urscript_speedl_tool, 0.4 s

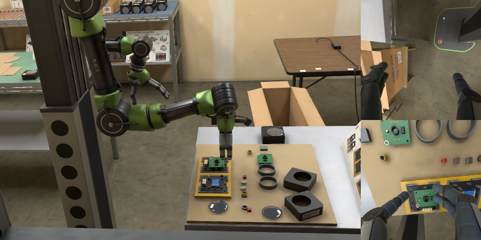R 107 756 1253, 0 100 0, -11 0 -99, 48, tips 0 -33 145, 12 32 147, -12 32 147. L -172 731 1646, 34 94 -4, -94 34 11, 126, tips 0 75 145, 12 -74 147, -12 -74 147. Base. Camera 1762, -3 45 89, 100 6 0

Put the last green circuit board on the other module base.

speedl(in_tool([0.201, -0.070, 0.017, 0.00, -0.01, 0.04]), a=5) # right
rq_move(160) # right
set_thumb([0.000, 0.000, 0.000]) # right
set_index([0.000, 0.000, 0.000]) # right
set_middle([0.000, 0.000, 0.000]) # right
speedl(in_tool([0.000, -0.001, 0.001, 0.00, 0.00, 0.00]), a=5) # left
rq_move(0) # left
set_thumb([0.000, 0.000, 0.000]) # left
set_index([0.000, 0.000, 0.000]) # left
set_middle([0.000, 0.000, 0.000]) # left
set_base([0.000, 0.000, 0.000])
